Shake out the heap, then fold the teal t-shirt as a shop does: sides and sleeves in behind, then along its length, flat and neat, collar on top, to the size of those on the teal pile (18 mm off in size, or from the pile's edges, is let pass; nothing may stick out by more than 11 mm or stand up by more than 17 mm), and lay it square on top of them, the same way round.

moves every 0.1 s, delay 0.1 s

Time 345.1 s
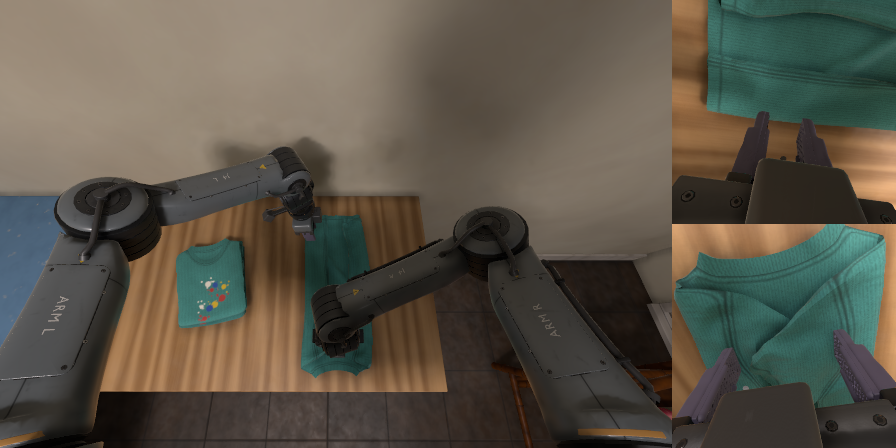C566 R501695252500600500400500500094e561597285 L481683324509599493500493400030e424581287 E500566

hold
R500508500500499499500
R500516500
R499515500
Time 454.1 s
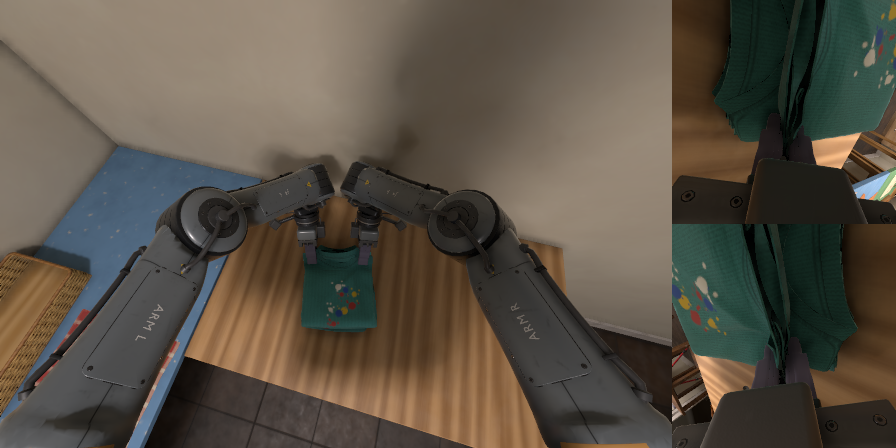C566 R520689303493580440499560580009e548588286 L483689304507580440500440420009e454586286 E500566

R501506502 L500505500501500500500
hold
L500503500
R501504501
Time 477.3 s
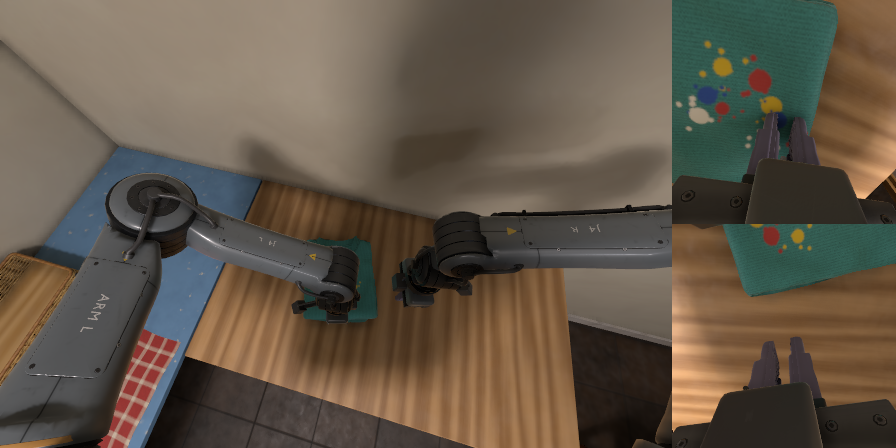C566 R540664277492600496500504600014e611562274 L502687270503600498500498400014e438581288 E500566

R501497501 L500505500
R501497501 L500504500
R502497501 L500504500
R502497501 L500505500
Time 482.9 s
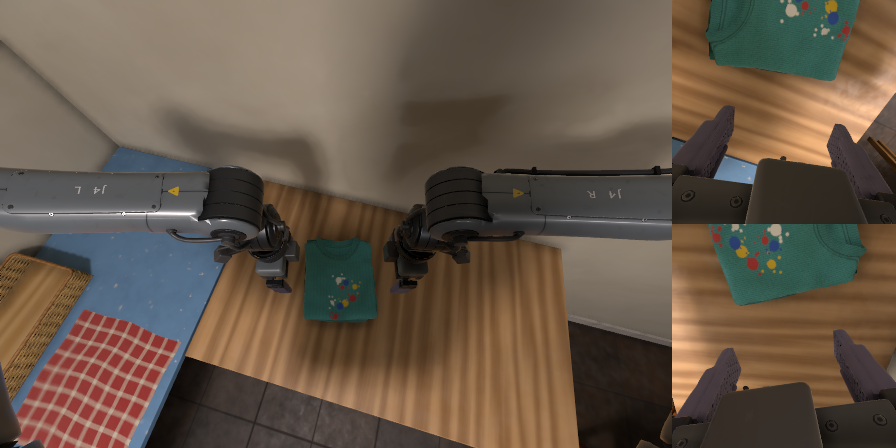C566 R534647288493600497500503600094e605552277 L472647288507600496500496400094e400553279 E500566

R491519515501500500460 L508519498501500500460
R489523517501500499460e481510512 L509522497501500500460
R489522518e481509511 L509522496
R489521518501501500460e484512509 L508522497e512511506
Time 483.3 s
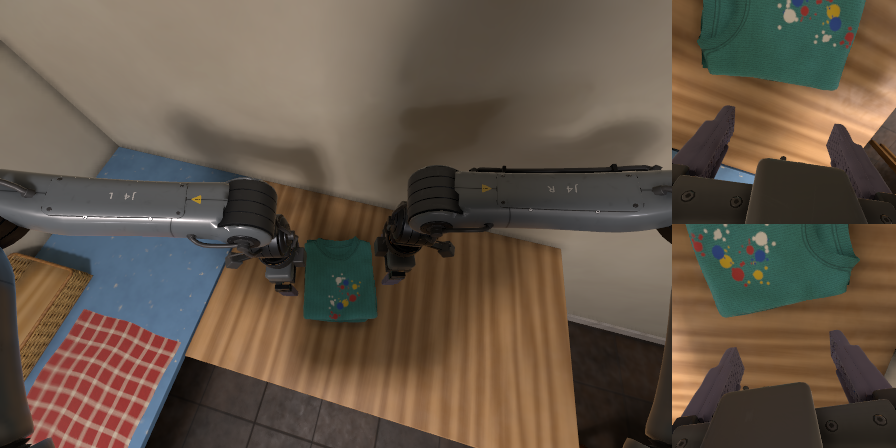C566 R529656295494600497500503600073e598557281 L476656287507600497500497400078e404558282 E500566

R490522518501501500460e485513508 L508522497501500501460
R490522518500500500460 L508522497501500501466
R489521518500500500470 L509522497
R489521517501500500500 L509521497
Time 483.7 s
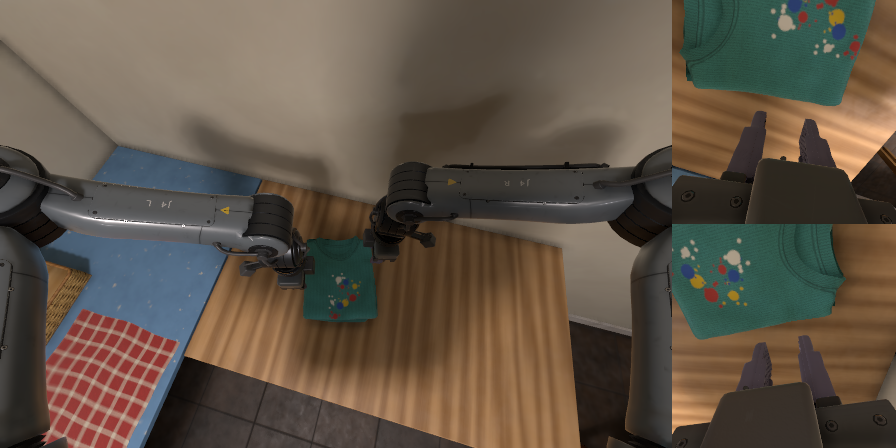C566 R524665303494600497500503600015e590562285 L480665285505600498500498400030e410563285 E500566

R490522517 L508521497
R493519513 L506519498
R496516509 L504517499
R497515507 L503516499
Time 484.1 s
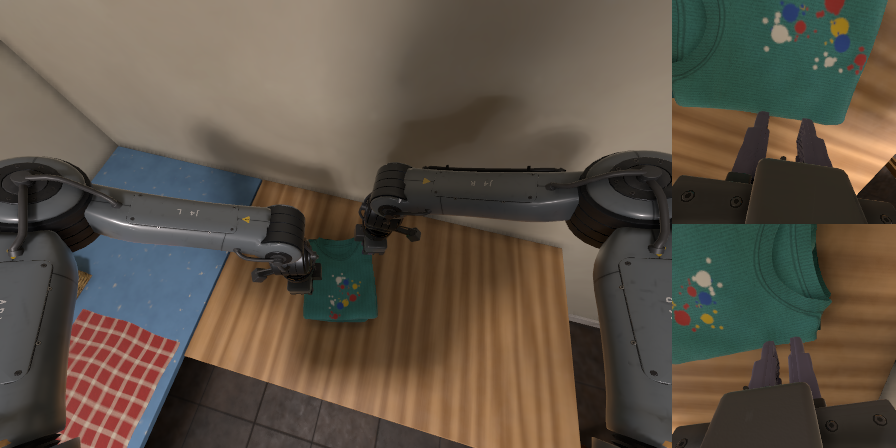C566 R521674309494600498500502600014e584568287 L482674285505600498500498400030e414570286 E500566

R497516507 L503515498e506508501
R497516507 L502515499e507507501
R497515507 L502515500
R499512504 L502513500
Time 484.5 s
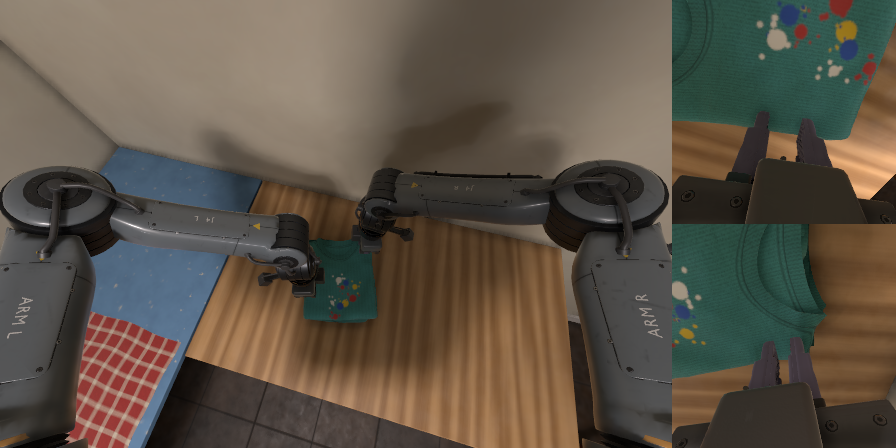C566 R520682312494600498500502600014e580573288 L484682284506600498500498400030e416575286 E500566

R500509501 L501510500
R500509500 L500509501
R500509500 L499508501
R500507500 L499506501
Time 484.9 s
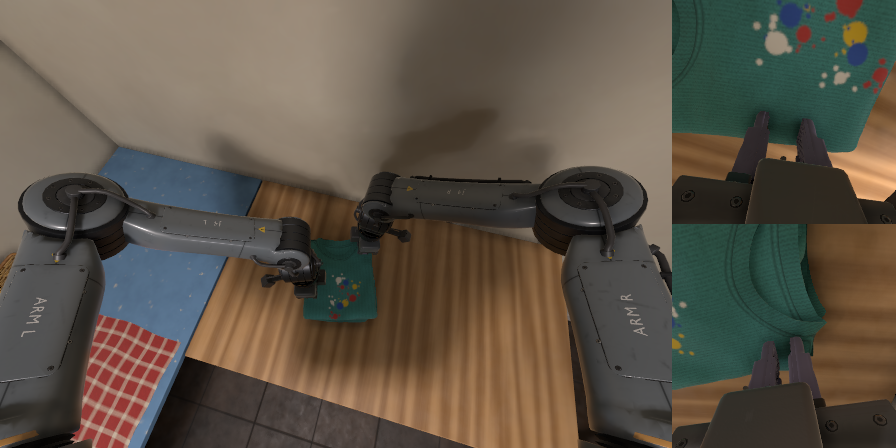C566 R520686313494600498500502600014e579576288 L484686284506600498500498400030e417578286 E500566

R500505500 L500505501
R500505500 L500505500
R500505500 L500504500
R500505500 L500504500
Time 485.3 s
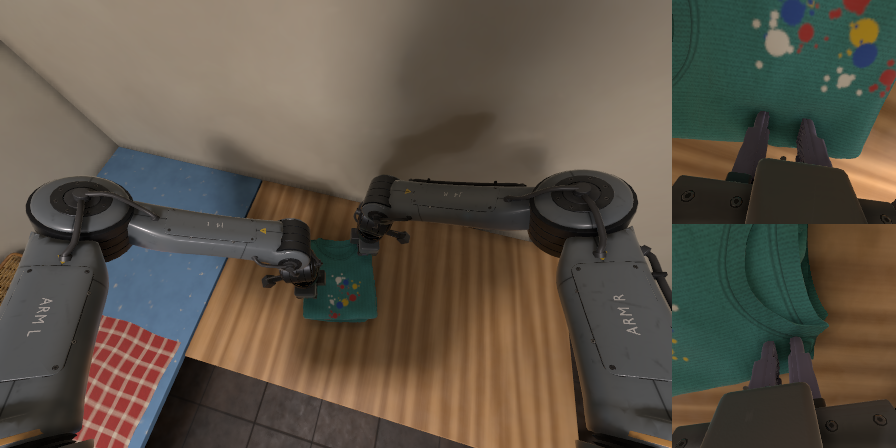C566 R520688313494600498500502600014e579577288 L484688285506600498500498400030e417579286 E500566

R500504500 L500505500
R500503499
hold
hold
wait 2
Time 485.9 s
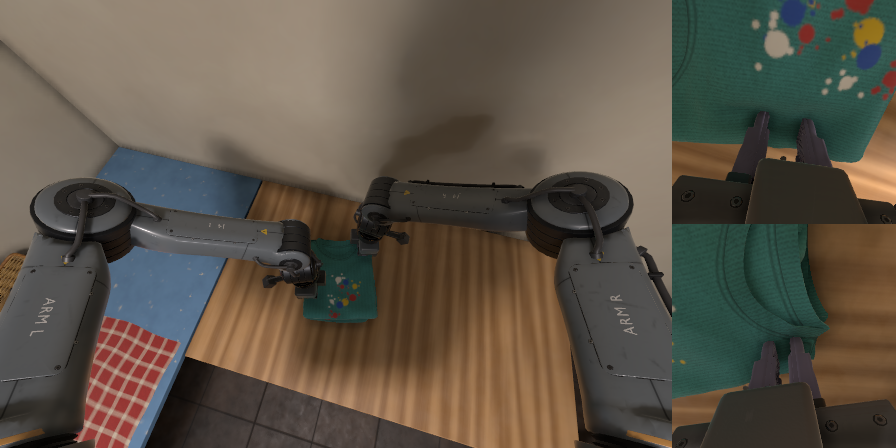C566 R520689313494600498500502600014e579578288 L484689285506600498500498400030e418579286 E500566

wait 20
R500497499 L500497499
R499491499500500499500 L500492499500500501500
R499488499e500490501 L500489500
R500487500e501489501 L500487500
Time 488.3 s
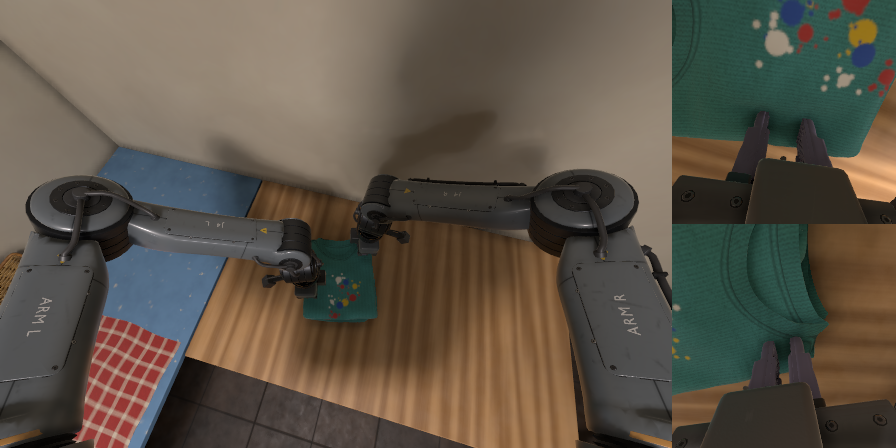C566 R519686313495600499500501600014e579575288 L484686285505600498500498400030e418577286 E500566

R500488500e503492500 L500488500
R499488499e502491500 L499487500
R494491492 L492483500
R489495486 L486478502499500499500
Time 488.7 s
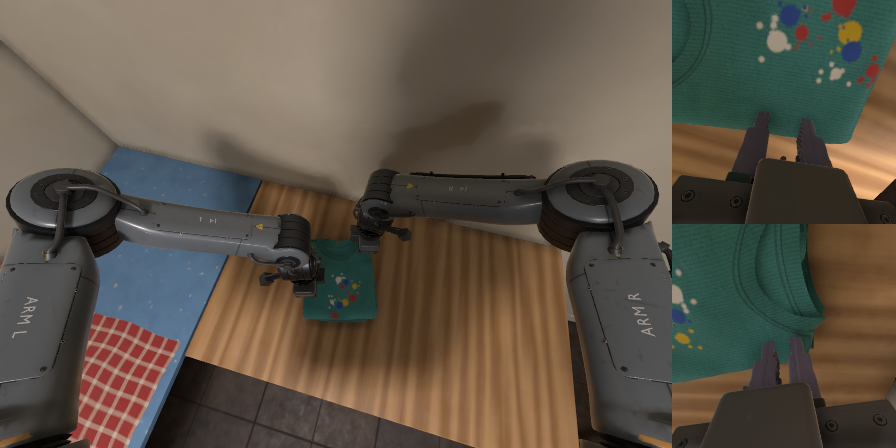C566 R519681311495600499500501600014e579572288 L482680285505600498500498400030e415573286 E500566

R487498481 L483477501
R487497481 L483476501e480481494
R487496482 L484476502499500499500e480480492
R487497482 L484477502
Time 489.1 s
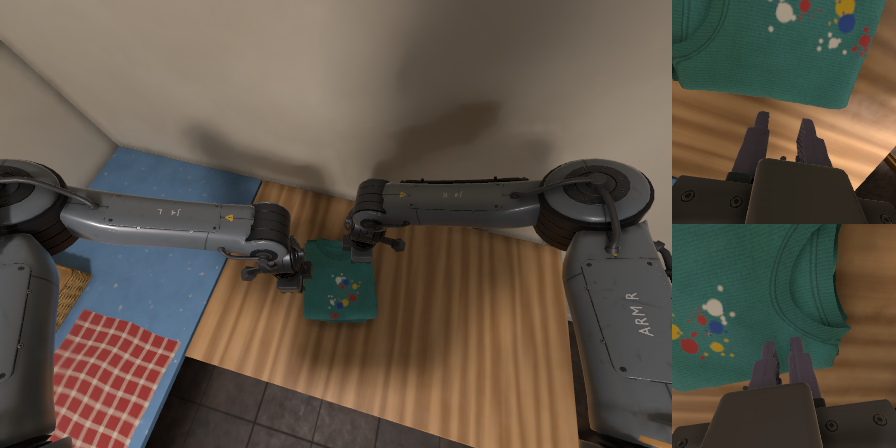C566 R513679303495600499500501600014e577572288 L475669285506600497500497400030e405565283 E500566

R488501484 L487482502
R490504485 L491487501
R490505486 L492489502
R489506487 L492490502
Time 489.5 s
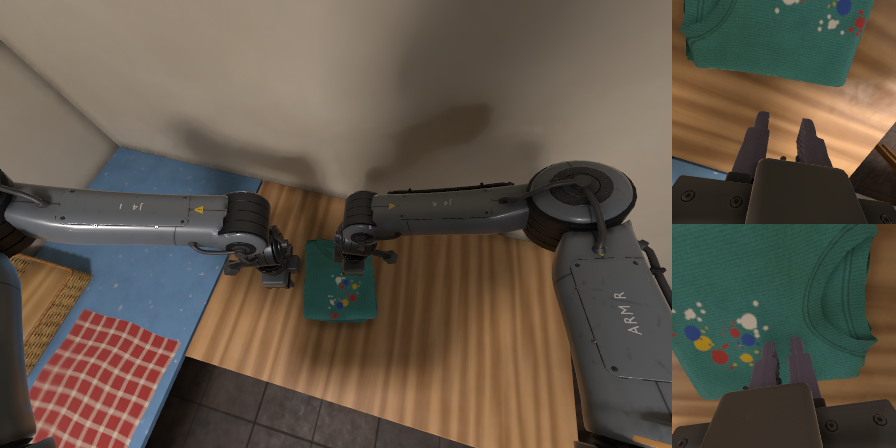C566 R508681296495600499500501600014e574574289 L470662286507600497500497400030e400561280 E500566

R489506486 L493489502
R490506487 L494489502
R494507493 L494489502
R498508498 L496489502
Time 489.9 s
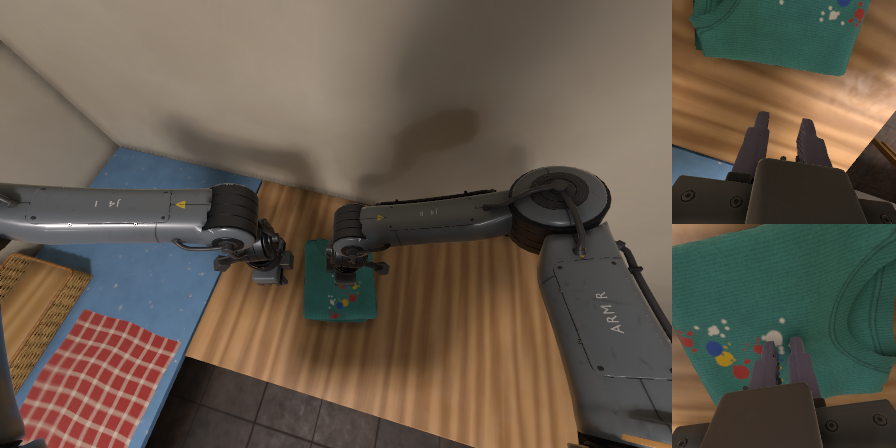C566 R504684291495600498500502600014e571577289 L467657287507600497500497400030e396558278 E500566

R500508500 L498489502
R500508500 L498489501
R499507500 L498491501
R500505500 L499492501
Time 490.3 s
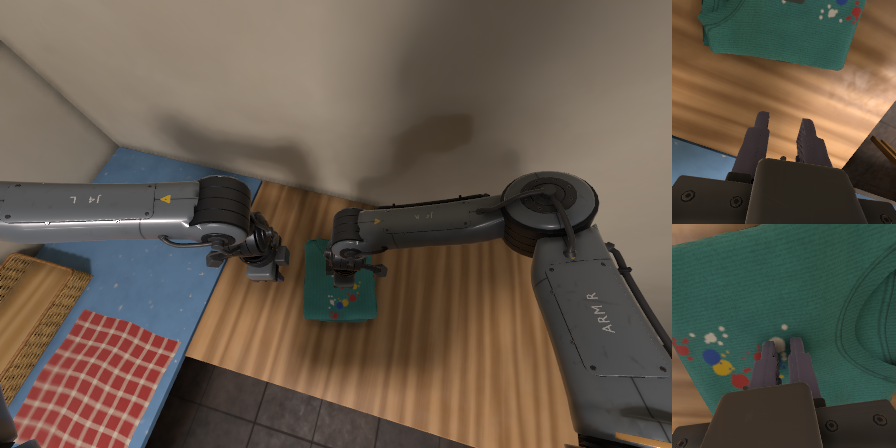C566 R504687291495600498500502600014e570580289 L466652288507600497500497400030e395555276 E500566

R501504500 L500493501
R500505500 L501493501
R500506500 L500493500
R500505500e498500501 L500493500e500493499
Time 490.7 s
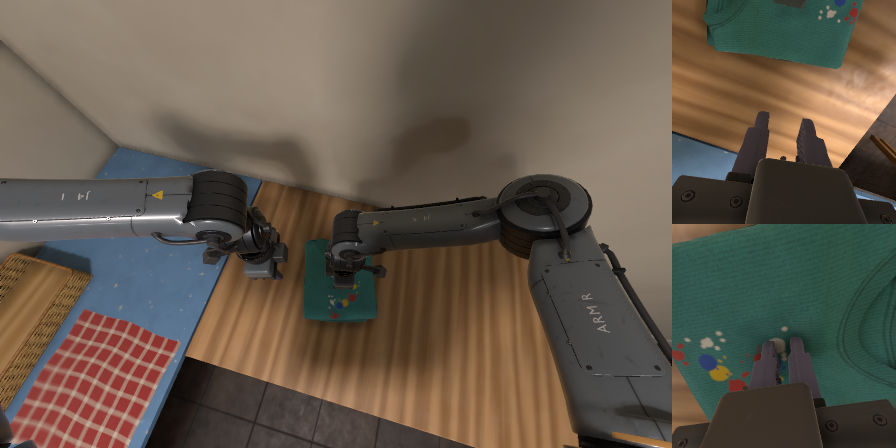C566 R504689291495600498500502600014e570581288 L466649288507600497500497400030e394553276 E500566

L500496501e501494499
hold
hold
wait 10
R500495500
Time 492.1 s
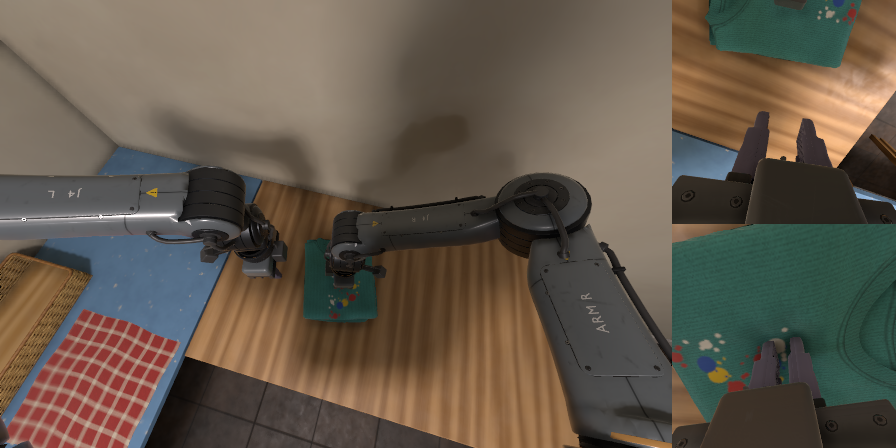C566 R504689291495600498500502600014e569580289 L466647288507600497500497400030e395551276 E500566

R500488500
R500485501
R501485501
R501485500
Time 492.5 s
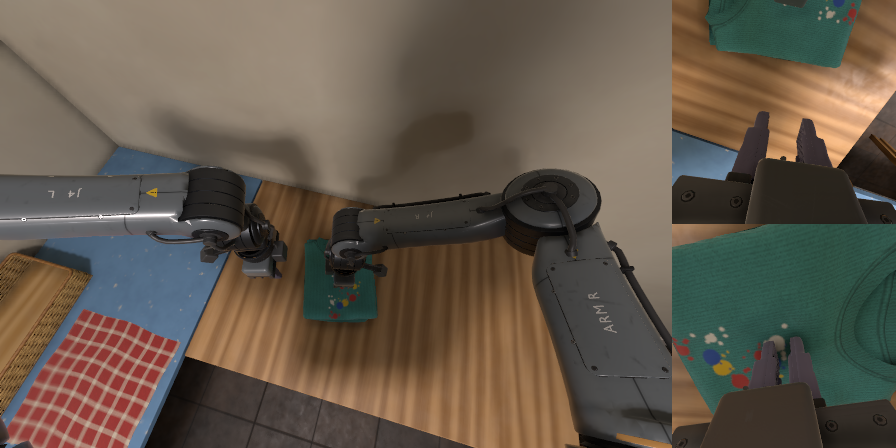C566 R504684291495600499500501600014e571577289 L466647288507600497500497400030e395551276 E500566

R500486500499500501500
R499491500
hold
R500500500
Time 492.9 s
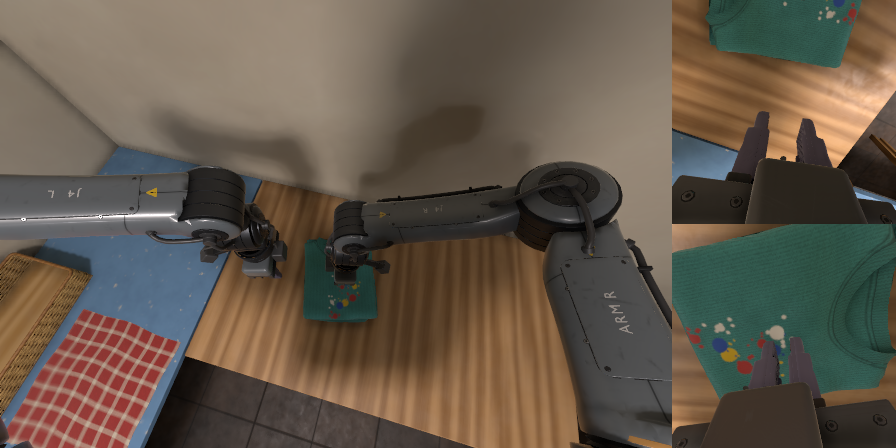C566 R504679291494600498500502600014e572574289 L466647288507600497500497400030e395551276 E500566

hold
R502498500500500500540 L500500500500500500540
R510488499500500500540 L500500500500500500540
R518476498500500500540e520482498 L500500500500500500540
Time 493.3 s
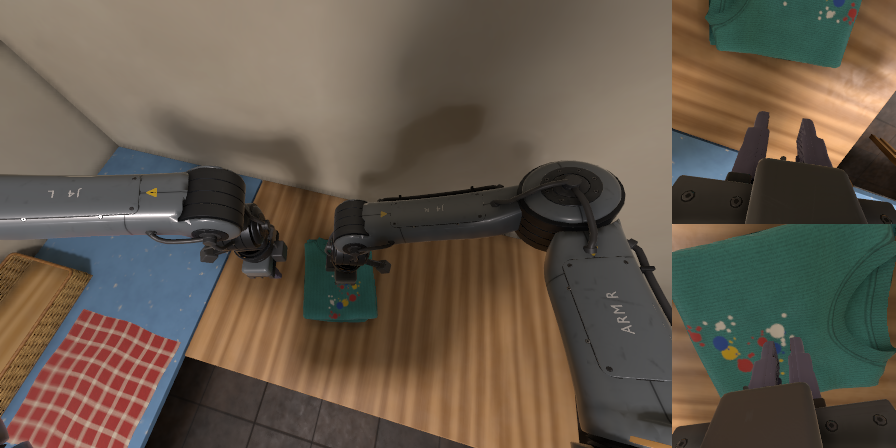C566 R506677291494600498500502600014e574573289 L466647288507600497500497400037e395551276 E500566

R522471497500500501540e525478497 L501500500500500500540
R522471497499500501540e528479494 L500500500500500500540
R522471497499500500540e527481493 L500500500500500500528
R522472497499500500540e526482491 L500500500
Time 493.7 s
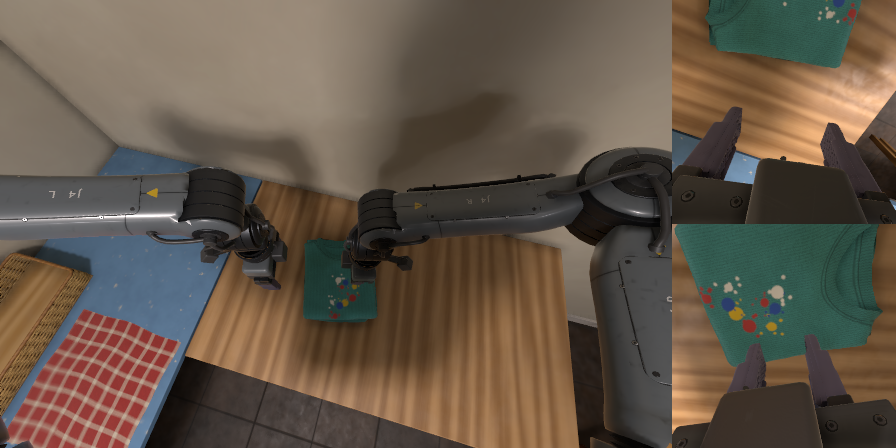C566 R515664290493600497500503600055e586564286 L466647288507600497500497400093e395551276 E500566

R524476497499500500539e526483490
R526480497500500500500e528485488
R525482499e527486487
R526483498
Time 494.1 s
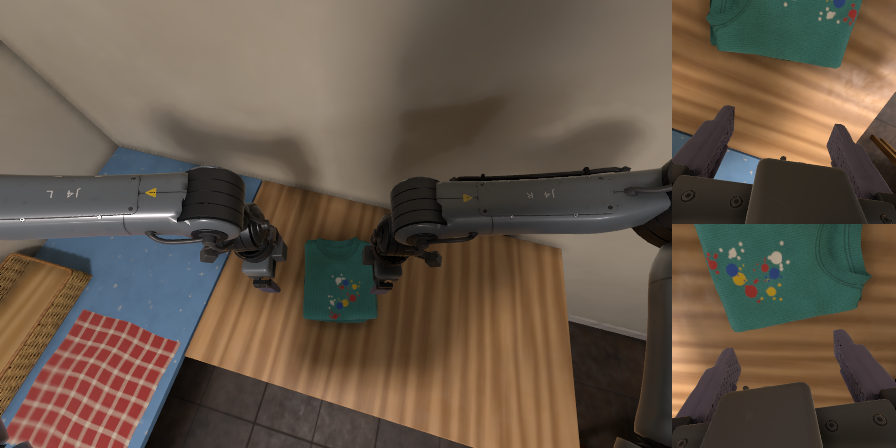C566 R527654289493600497500503600094e599556281 L466647288507600497500497400094e395551276 E500566

R526481498
R524483498
R514490499
R504497500
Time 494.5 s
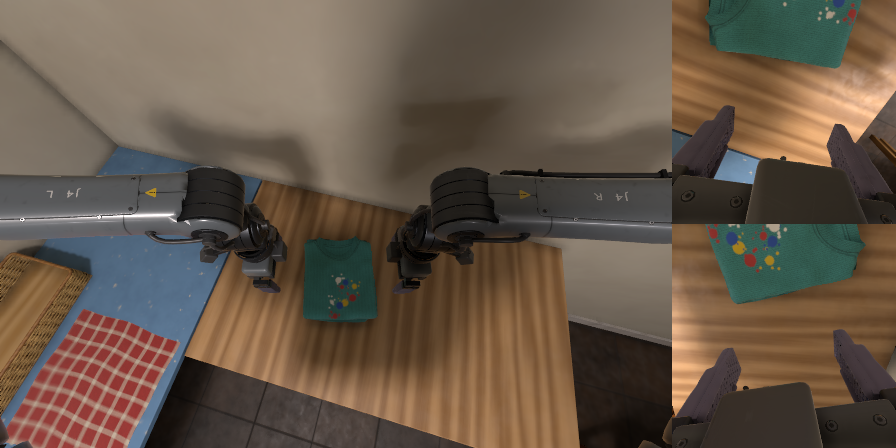C566 R536647288493600497500503600094e608553275 L466647288507600497500497400094e394551276 E500566

hold
R500500500
hold
hold
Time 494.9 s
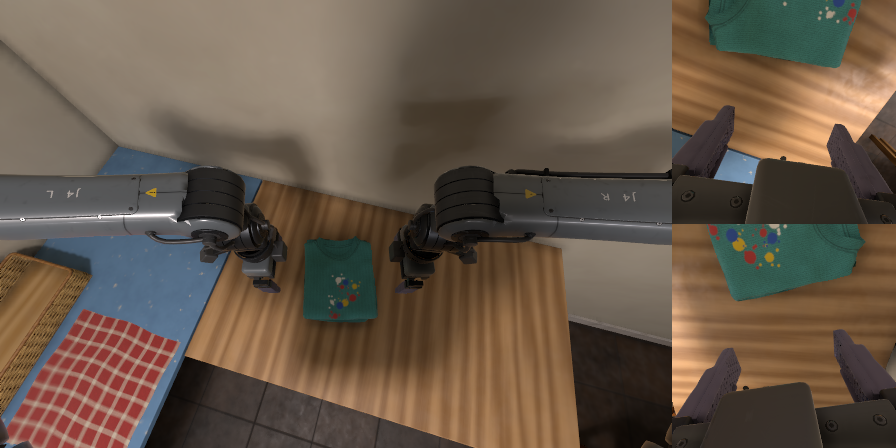C566 R536647288493600497500503600094e608552275 L466647288507600497500497400094e395551276 E500566

hold
hold
hold
hold
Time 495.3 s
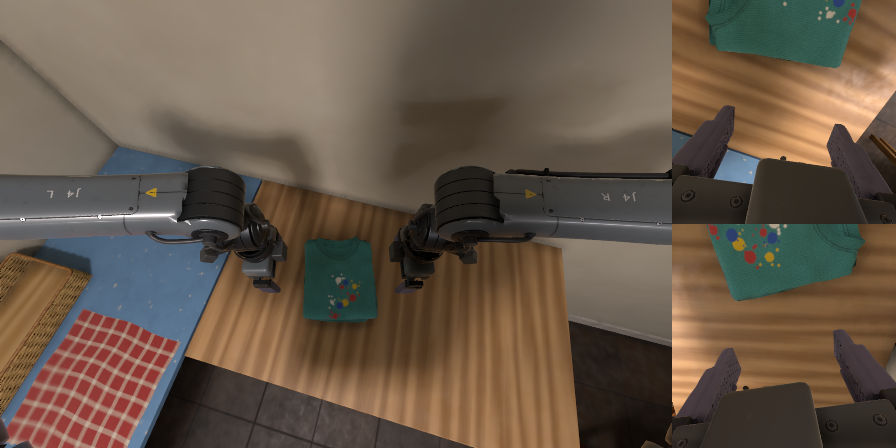C566 R536647288493600497500503600094e608552275 L466647288507600497500497400094e395551276 E500566

hold
hold
hold
hold
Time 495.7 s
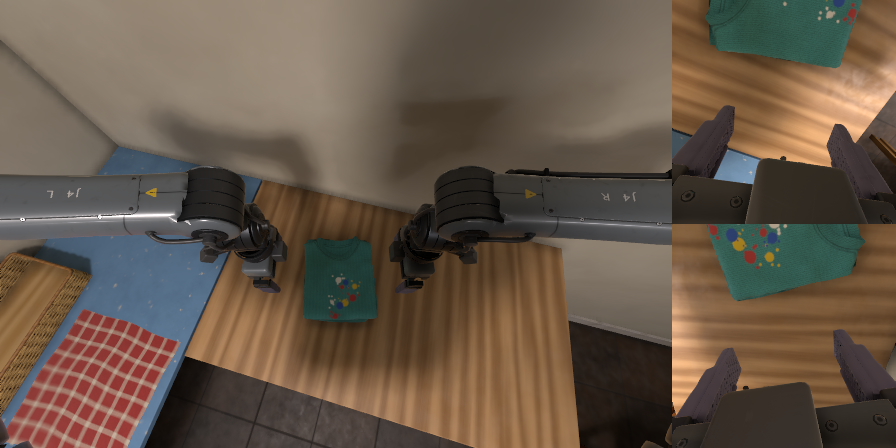C566 R536647288493600497500503600094e608552275 L466647288507600497500497400094e395551276 E500566

done
